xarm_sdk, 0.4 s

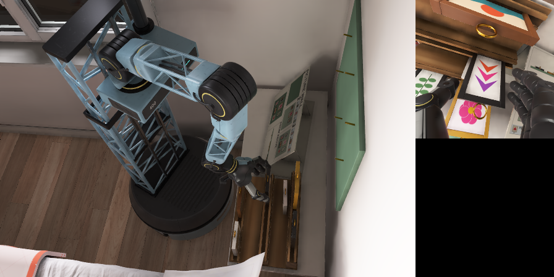R 576 6 156, 55 27 -79, -59 79 -14, 111, tips 0 -68 176, 30 66 178, 0 66 178, -30 66 178. Camera 927 -529 1674, -37 34 -86, 82 55 -14
arm.set_servo_cartesian([576.4, 6.4, 155.7, -170.2, 36.4, -137.3])
arm.set_gripper_position(620)
arm.move_thumb(0.0, -68.3, 175.8)
arm.move_index(30.3, 66.0, 178.3)
arm.move_middle(0.0, 66.0, 178.0)
arm.move_ring(-30.3, 65.9, 178.4)

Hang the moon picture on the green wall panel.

arm.set_servo_cartesian([579.0, 6.9, 157.0, -170.2, 36.4, -137.3])
arm.set_gripper_position(469)
arm.move_thumb(0.0, -54.9, 175.8)
arm.move_index(30.3, 52.4, 178.2)
arm.move_middle(0.0, 51.7, 177.9)
arm.move_ring(-30.3, 53.3, 178.3)
